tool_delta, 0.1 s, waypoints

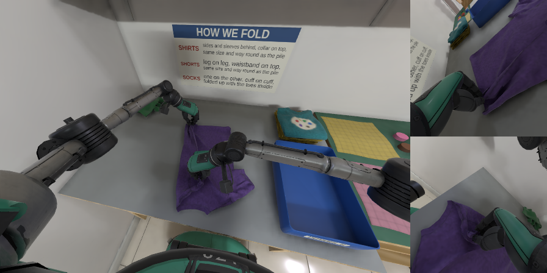R -29 485 218, 0 100 1, -99 -1 14, 0, tips 15 37 124, 20 52 126, 2 48 126, -12 47 122, -28 49 109. L -79 494 517, -3 100 8, -100 -3 1, 0, tips 15 -41 125, 17 -55 125, 3 -50 126, -12 -47 122, -27 -49 109. Base. Head 9 43. Camera 529, -1 76 65, 100 2 0

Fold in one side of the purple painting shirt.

R505503502500500500500t505534484i500481491m502491494l500501500 L500497501t504466482i503518492m502512494r500500500l500499500 B500500500 E499500
